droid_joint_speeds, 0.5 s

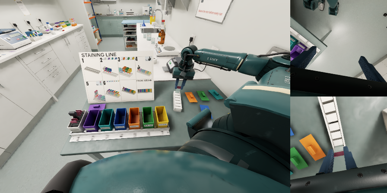R joints 106 88 -110 100 -89 87 -123, 370 -493 82, -2 1 -100, 70 71 -1, 25. L joints -17 122 45 128 129 -89 55, 299 249 277, 0 0 -100, 0 100 0, 110. Torso joints 447. Base. Head -34 45. Camera 97 -46 468, 59 -40 -70, -57 -82 0

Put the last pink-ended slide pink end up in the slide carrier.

[0.12, -0.09, 0.24, 0.27, 0.13, 0.32, 0.33, 0.80, 0.00, 0.00, 0.00, 0.00, 0.00, 0.00, 0.00, 0.00, 0.000, 0.000, 0.000, 0.000, 0.00, 0.00]
